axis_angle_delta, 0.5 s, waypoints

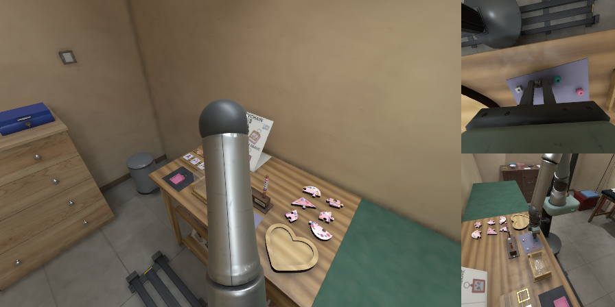R 283 -304 17, 0 0 -100, 100 -9 0, 17. Base. Camera -11 84 759, 52 -61 -60, -76 -65 0

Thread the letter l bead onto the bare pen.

position: 0.0 0.0 0.0; rotation: -0.54 -0.82 0.17 0.1; gripper: 1.1
